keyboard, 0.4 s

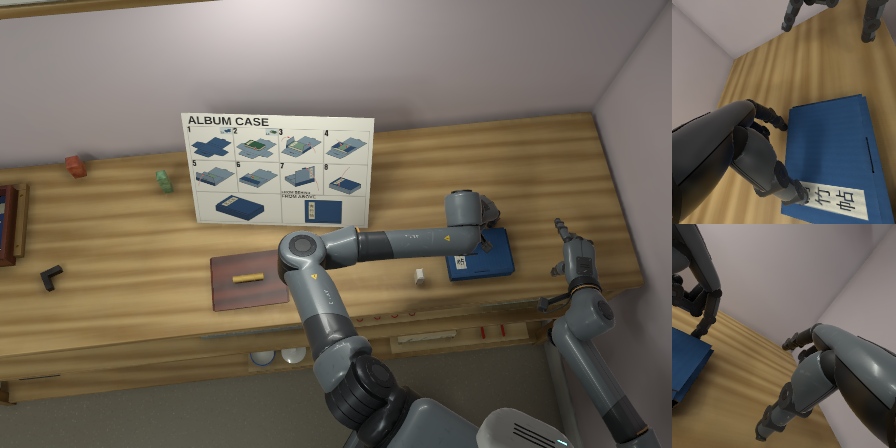R 517 1348 494, 1 85 52, 12 -52 85, 71, tips 17 -13 122, 29 105 124, 6 43 75, -13 40 67. L 332 1385 551, -12 99 -9, -77 -15 -62, 57, tips 16 3 124, 28 -96 125, 6 -44 75, -13 -40 67. Base. Camera 2209, 0 93 38, 100 0 0

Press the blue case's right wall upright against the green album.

R> a46 f23 w49 j13 x1 L> a1 f4 s2 i2 l3 x1
